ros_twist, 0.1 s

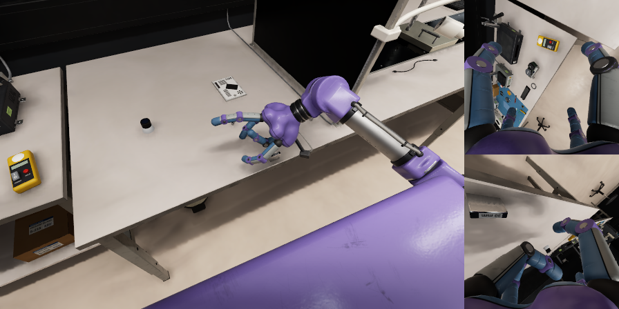R 482 -234 62, 23 69 -69, 23 65 72, 84, tips 0 34 121, 45 0 179, 0 138 162, -44 0 179. L 473 416 362, 53 19 -82, -18 -93 -33, 195, tips 0 110 179, 110 0 179, 0 -110 179, -110 0 179. Camera 89 -28 601, 56 -23 -80, -38 -93 0

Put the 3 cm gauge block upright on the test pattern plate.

right_twist: {linear: {x: -0.100, y: -0.163, z: -0.007}, angular: {x: -0.31, y: 0.14, z: 0.66}}
right_gripper: {position: 0.084}
right_thumb: {thumb_x: 0.000, thumb_y: 0.002, thumb_z: 0.010}
right_index: {index_x: 0.000, index_y: 0.000, index_z: 0.000}
right_middle: {middle_x: 0.000, middle_y: 0.000, middle_z: 0.000}
right_ring: {ring_x: 0.000, ring_y: 0.000, ring_z: 0.000}
left_twist: {linear: {x: 0.000, y: 0.000, z: 0.000}, angular: {x: 0.00, y: 0.00, z: 0.00}}
left_gripper: {position: 0.195}
left_thumb: {thumb_x: 0.000, thumb_y: 0.000, thumb_z: 0.000}
left_index: {index_x: 0.000, index_y: 0.000, index_z: 0.000}
left_middle: {middle_x: 0.000, middle_y: 0.000, middle_z: 0.000}
left_ring: {ring_x: 0.000, ring_y: 0.000, ring_z: 0.000}
